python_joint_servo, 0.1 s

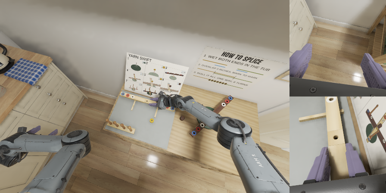R joints 52 19 -98 45 -15 27 -134, 575 -42 38, 22 75 -62, 96 -28 0, 32. L joints 39 0 94 91 55 -94 19, 338 598 127, 67 -1 -74, -16 -98 -13, 94. Torso joints 717. Camera 221 2 888, 43 1 -90, 3 -100 0
right.servo_j([0.912, 0.328, -1.707, 0.794, -0.269, 0.469, -2.337])
right.gripper.move(0.032)
left.servo_j([0.680, -0.001, 1.641, 1.594, 0.963, -1.636, 0.332])
left.gripper.move(0.094)
torso.move(0.717)

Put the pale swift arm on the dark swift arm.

right.servo_j([0.915, 0.335, -1.706, 0.806, -0.271, 0.463, -2.335])
right.gripper.move(0.000)
